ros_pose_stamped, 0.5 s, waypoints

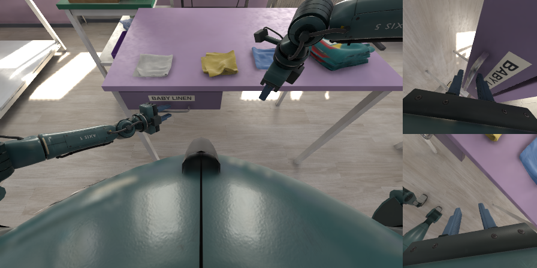R 478 -198 902, 22 0 -98, 80 -58 18, 40. L 562 143 711, 72 -57 -39, 47 -1 88, 30. Base. Head 0 57. Camera 99 0 1249, 54 0 -84, 0 -100 0
right_pose: {position: {x: 0.4776, y: -0.1983, z: 0.9022}, orientation: {x: 0.882, y: 0.458, z: 0.096, w: 0.050}}
right_gripper: {position: 0.0398}
left_pose: {position: {x: 0.5619, y: 0.1428, z: 0.7105}, orientation: {x: 0.691, y: 0.466, z: 0.169, w: 0.527}}
left_gripper: {position: 0.0300}
base: {forward: 0.0000, left: 0.0000, turn_left: 0.000}
head: {pan: -0.001, tilt: 0.999}

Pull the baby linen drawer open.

right_pose: {position: {x: 0.4774, y: -0.1985, z: 0.9023}, orientation: {x: 0.882, y: 0.458, z: 0.096, w: 0.050}}
left_pose: {position: {x: 0.5626, y: 0.1425, z: 0.7109}, orientation: {x: 0.690, y: 0.466, z: 0.170, w: 0.527}}
left_gripper: {position: 0.0000}
base: {forward: 0.0001, left: 0.0000, turn_left: 0.000}
